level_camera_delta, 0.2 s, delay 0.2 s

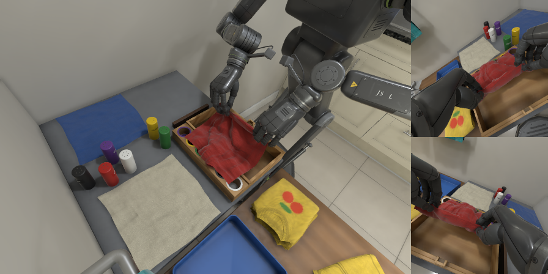R 113 480 497, 16 94 -31, -76 -8 -64, 0, tips 14 50 121, 23 57 125, 4 58 125, -13 52 122, -28 54 109. L 202 467 394, -5 98 18, 81 -7 59, 0, tips 15 -47 121, 17 -59 126, 4 -54 124, -12 -51 122, -28 -53 109. Base. Camera 608, 6 78 62, 100 -8 0

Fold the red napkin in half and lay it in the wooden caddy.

R524497522500500500500t504520488i497483492m501491496r500500500l500500500 L525497521500500500501t504479489i503520492m501505498r500499500l500500500 B500500500
